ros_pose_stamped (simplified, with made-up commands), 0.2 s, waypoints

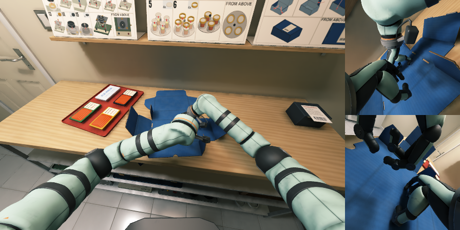R 544 -45 1, 1 1 -100, 19 98 1, 28, tips 9 11 91, 13 67 91, 5 36 62. L 458 -46 54, 1 0 -100, -100 0 -1, 5, tips 14 -25 91, 15 -49 92, 5 -37 62. Base. Head 0 39. Camera 142 -1 512, 70 0 -72, -1 -100 0
right_pose: {position: {x: 0.5441, y: -0.0445, z: 0.0007}, orientation: {x: 0.094, y: 0.996, z: 0.004, w: 0.003}}
right_gripper: {position: 0.0278}
right_thumb: {thumb_x: 0.0095, thumb_y: 0.0114, thumb_z: 0.0906}
right_index: {index_x: 0.0130, index_y: 0.0673, index_z: 0.0911}
right_middle: {middle_x: 0.0055, middle_y: 0.0364, middle_z: 0.0625}
left_pose: {position: {x: 0.4582, y: -0.0457, z: 0.0543}, orientation: {x: -0.708, y: 0.707, z: -0.005, w: 0.002}}
left_gripper: {position: 0.0047}
left_thumb: {thumb_x: 0.0144, thumb_y: -0.0254, thumb_z: 0.0906}
left_index: {index_x: 0.0152, index_y: -0.0488, index_z: 0.0916}
left_middle: {middle_x: 0.0052, middle_y: -0.0366, middle_z: 0.0624}
base: {forward: 0.0000, left: 0.0000, turn_left: 0.000}
head: {pan: -0.007, tilt: 0.673}

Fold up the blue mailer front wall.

right_pose: {position: {x: 0.5435, y: -0.0457, z: -0.0078}, orientation: {x: 0.096, y: 0.995, z: 0.002, w: 0.000}}
right_gripper: {position: 0.0314}
right_thumb: {thumb_x: 0.0144, thumb_y: 0.0093, thumb_z: 0.0916}
right_index: {index_x: 0.0120, index_y: 0.0697, index_z: 0.0927}
right_middle: {middle_x: 0.0055, middle_y: 0.0363, middle_z: 0.0625}
left_pose: {position: {x: 0.4593, y: -0.0452, z: 0.0528}, orientation: {x: -0.713, y: 0.702, z: -0.003, w: 0.000}}
left_gripper: {position: 0.0000}
left_thumb: {thumb_x: 0.0144, thumb_y: -0.0277, thumb_z: 0.0905}
left_index: {index_x: 0.0152, index_y: -0.0438, index_z: 0.0916}
left_middle: {middle_x: 0.0052, middle_y: -0.0369, middle_z: 0.0627}
base: {forward: 0.0001, left: 0.0000, turn_left: 0.000}
head: {pan: -0.007, tilt: 0.674}
